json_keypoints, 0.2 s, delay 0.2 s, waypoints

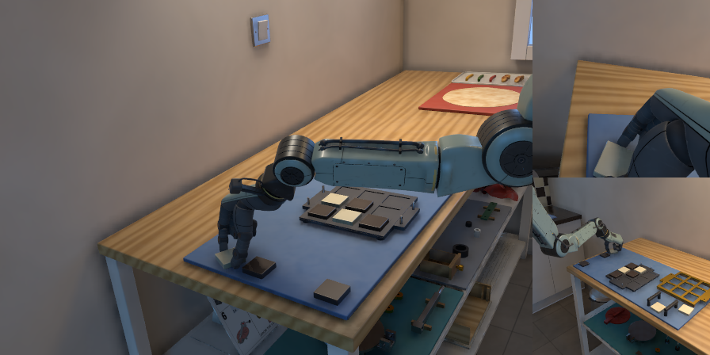R 728 254 31, 16 31 -94, 90 -44 0, 28, tips 21 22 149, 19 85 150, 8 53 86, -13 48 76. Camera 101 884 559, 58 -71 -39, -79 -60 -9
{"arm": {"points": [709.7, 217.0, 143.7, 707.0, 264.4, 31.0, 749.7, 243.3, 31.2], "thumb": [20.6, 22.2, 148.6], "index": [19.5, 85.3, 150.2], "middle": [7.7, 52.6, 85.7], "ring": [-13.2, 48.3, 76.2]}}

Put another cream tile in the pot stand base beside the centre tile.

{"arm": {"points": [709.5, 217.0, 142.9, 712.6, 260.5, 29.8, 742.5, 246.3, 30.0], "thumb": [19.6, 30.1, 147.6], "index": [20.6, 78.4, 149.2], "middle": [7.7, 52.6, 81.7], "ring": [-13.2, 48.3, 73.6]}}
